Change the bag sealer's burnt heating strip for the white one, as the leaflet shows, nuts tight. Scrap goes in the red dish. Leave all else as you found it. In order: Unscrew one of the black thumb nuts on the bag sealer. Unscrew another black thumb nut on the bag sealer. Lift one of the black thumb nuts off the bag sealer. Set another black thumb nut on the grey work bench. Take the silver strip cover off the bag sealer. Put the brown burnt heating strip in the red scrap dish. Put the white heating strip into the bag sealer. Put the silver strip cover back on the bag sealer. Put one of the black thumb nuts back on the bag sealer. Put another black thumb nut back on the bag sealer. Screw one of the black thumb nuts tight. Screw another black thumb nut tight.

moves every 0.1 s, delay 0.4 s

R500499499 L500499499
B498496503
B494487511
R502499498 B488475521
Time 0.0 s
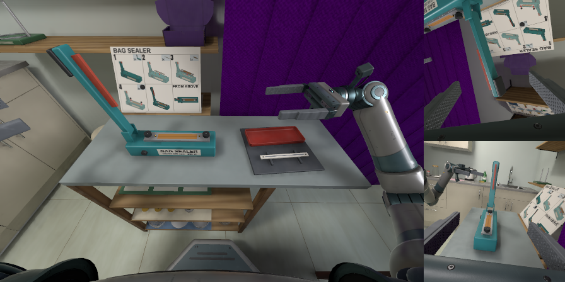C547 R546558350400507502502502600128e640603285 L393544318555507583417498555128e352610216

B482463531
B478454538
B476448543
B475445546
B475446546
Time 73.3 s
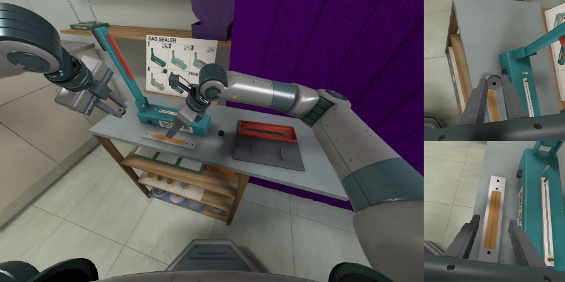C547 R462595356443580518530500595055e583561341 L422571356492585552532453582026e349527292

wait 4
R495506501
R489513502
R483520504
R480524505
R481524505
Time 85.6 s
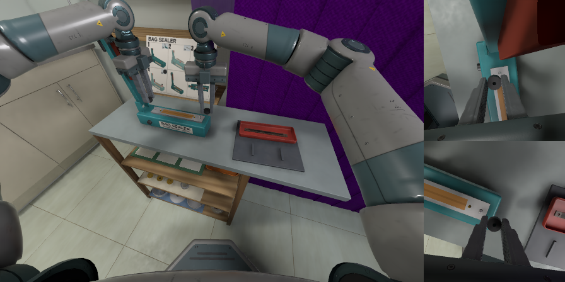C547 R493582372500600500599500486025e570530341 L435579388499600502531498595026e380527325

L501505499
hold
hold
hold
hold
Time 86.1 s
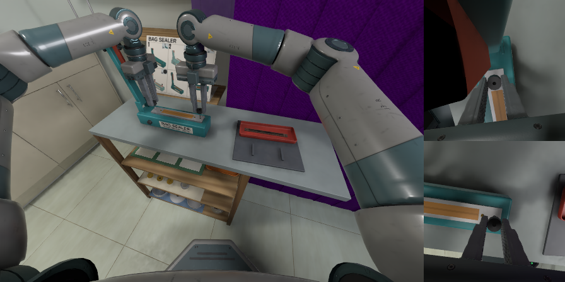C547 R488586374500600500595500470025e566531341 L436586390500600500531500595026e381530326

R501500500 L501499499
R501501500500501501500 L501500500499500500500
R501502500 L501502500
R501503500 L501504500
R501504499 L501505499
R500505499 L501505499
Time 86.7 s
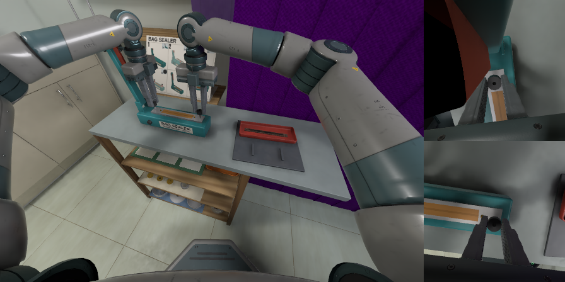C547 R488586374500600500595500470025e566532342 L436586390500600500531500595026e381530326

R500505499 L500505499
R501506499 L501505499
R501507499 L501505499
R501508499 L501505499
R501505499 L501504499
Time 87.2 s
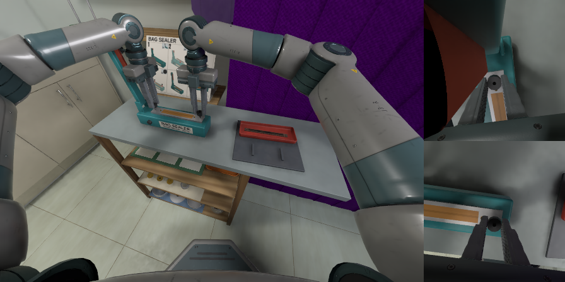C547 R488588374500600500595501469025e566533342 L436588390500600499531501595026e381531327

R501502499500500500500
L501501499
hold
hold
R501499500500523500500 L501501499500523500500
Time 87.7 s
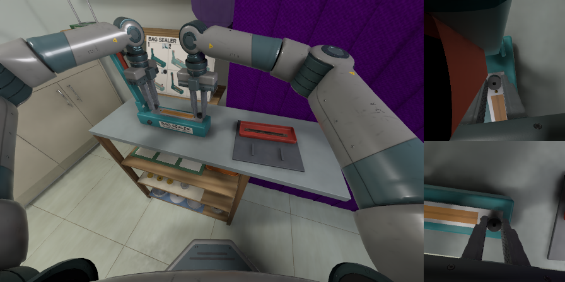C547 R488591374499600500595500469025e566534342 L436590390500600500531500595026e381532327

R501499500500546500500 L501501499500546500500e502504502
R501499500500565500500 L501501499500565500500
R501499500500568500500 L501501499500568500500
R501499500500551500500 L501501499500552500500
R501499500500526500510 L501500499500526500510
R501499500500490500509 L501500499500490500508e502499501
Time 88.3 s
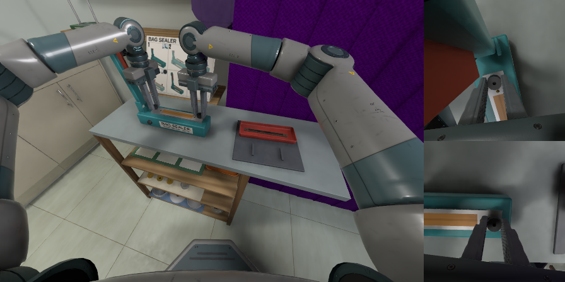C547 R488591374500600500583500444025e566533342 L436590391500600500556500583026e381533327

R501499500500459500500 L501500499500459500500
R500498498500438501500 L501498499500439500500
R500498498500429501500 L501498498500429500500
R501499498501426501500 L501498499501426500500e502493500
R501500499501425500500 L501499499501425500500
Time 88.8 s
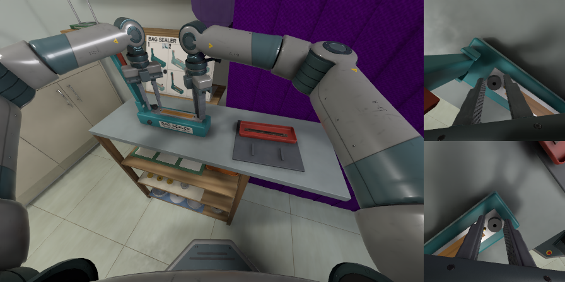C547 R488591374500600500552500415034e566532342 L436590390500600499585501553034e381533327

R501500499501425500500 L501499499500425500500
R501499499501429500500 L501499499500429500500
R501498499500448500500 L501498499500448500500
R501499498500474500466 L501498499500474500466
R501499498500511500500 L501499498500511500500
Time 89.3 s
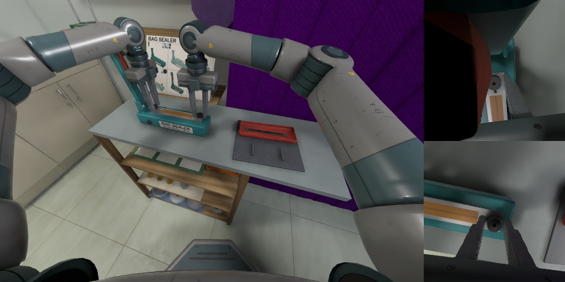C547 R488590374500600500600500496034e566535342 L436590390500600500504500600034e381530326

R501499499500542500500 L501499499500542500500
R501499499500562500500 L501499499500562500500e503503503
R501499499500571500500 L501499499500571500500
R501499499500574500500 L501499499500574500500
R501499499499575500500 L501499499500575500500
